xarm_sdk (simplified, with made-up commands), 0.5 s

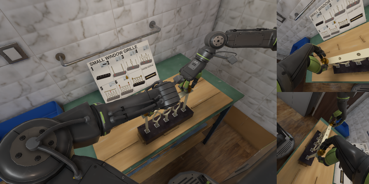R 428 -122 235, 0 0 -100, -1 100 0, 28, tips 15 25 124, 24 69 125, 6 68 125, -10 40 66, -21 39 59. L 428 117 236, -1 -1 -100, -96 -29 1, 28, tips 15 -25 124, 24 -69 125, 6 -68 125, -10 -40 66, -21 -39 60. Base. Camera 132 265 731, 61 -27 -74, -49 -87 -10
right.set_servo_cartesian([428.0, -121.6, 235.3, 179.9, -0.3, -179.3])
right.set_gripper_position(251)
right.move_thumb(15.1, 25.2, 124.1)
right.move_index(23.9, 68.7, 125.3)
right.move_middle(6.1, 68.4, 124.8)
right.move_ring(-9.9, 40.3, 65.9)
right.move_little(-21.1, 38.7, 59.3)
left.set_servo_cartesian([427.7, 117.4, 236.4, 179.6, -0.2, -72.9])
left.set_gripper_position(251)
left.move_thumb(15.2, -25.1, 124.2)
left.move_index(23.9, -68.6, 125.3)
left.move_middle(6.0, -68.3, 125.2)
left.move_ring(-9.8, -39.9, 66.1)
left.move_little(-21.1, -38.8, 59.8)
base.move(0.0, 0.0, 0.0)

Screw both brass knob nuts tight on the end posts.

right.set_servo_cartesian([427.8, -121.0, 235.2, 179.5, -0.1, -125.7])
right.set_gripper_position(195)
right.move_thumb(15.1, 29.2, 124.1)
right.move_index(23.9, 63.7, 125.3)
right.move_middle(6.1, 64.4, 124.8)
right.move_ring(-9.9, 40.4, 65.3)
right.move_little(-20.8, 38.7, 59.3)
left.set_servo_cartesian([427.2, 117.3, 237.2, 179.8, 0.1, -20.0])
left.set_gripper_position(191)
left.move_thumb(15.2, -29.1, 124.2)
left.move_index(23.9, -63.6, 125.3)
left.move_middle(6.0, -63.3, 125.2)
left.move_ring(-9.9, -39.9, 65.6)
left.move_little(-20.9, -38.7, 59.8)
